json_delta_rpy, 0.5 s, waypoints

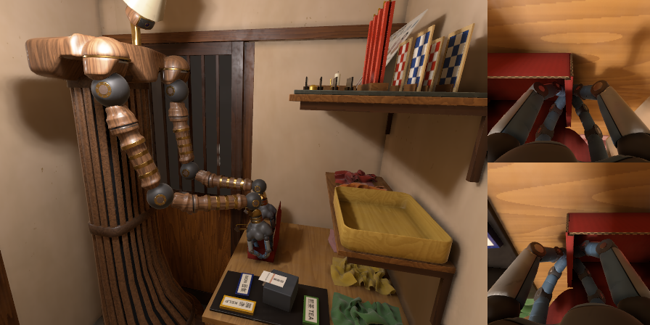R 633 28 856, 21 0 -98, 69 71 15, 15, tips 0 -15 175, 22 0 173, 2 19 173, -13 -3 174. L 628 239 854, 24 1 -97, -69 70 -17, 11, tips 0 16 177, 14 -1 177, 1 -14 178, -15 2 177. Base. Camera 814 -1073 1624, -25 93 -26, 97 26 2

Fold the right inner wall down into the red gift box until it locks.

{"right": {"position": {"x": -0.2, "y": 1.3, "z": -1.3}, "rotation": {"roll": 0.1, "pitch": 0.0, "yaw": 0.0}, "grip": 0.30, "thumb": {"thumb_x": 0.0, "thumb_y": -26.2, "thumb_z": 2.0}, "index": {"index_x": 23.9, "index_y": 0.0, "index_z": 4.9}, "middle": {"middle_x": -1.6, "middle_y": 24.5, "middle_z": 4.9}, "ring": {"ring_x": -31.9, "ring_y": 2.9, "ring_z": 3.9}}, "left": {"position": {"x": 0.5, "y": -2.1, "z": 0.1}, "rotation": {"roll": -0.2, "pitch": 0.0, "yaw": 0.1}, "grip": 0.00, "thumb": {"thumb_x": 3.0, "thumb_y": -18.9, "thumb_z": -11.2}, "index": {"index_x": -19.1, "index_y": 13.9, "index_z": -13.0}, "middle": {"middle_x": -14.1, "middle_y": 23.9, "middle_z": -16.1}, "ring": {"ring_x": 20.2, "ring_y": -15.1, "ring_z": -13.3}}}
